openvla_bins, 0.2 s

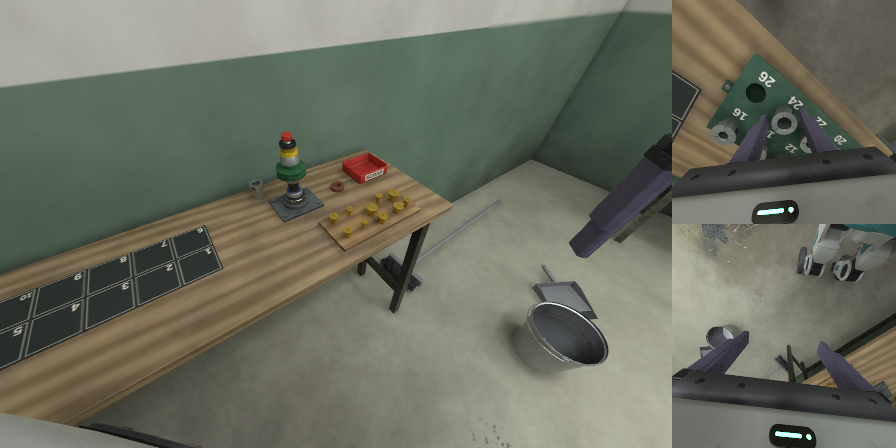R 361 34 283, 0 72 70, -98 -14 15, 128. L -799 376 308, -10 70 70, -13 69 -71, 58. Base. Camera 546, 0 -72 -70

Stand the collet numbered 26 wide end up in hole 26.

128 128 128 128 128 128 255 128 125 126 128 128 128 116 128 128 128
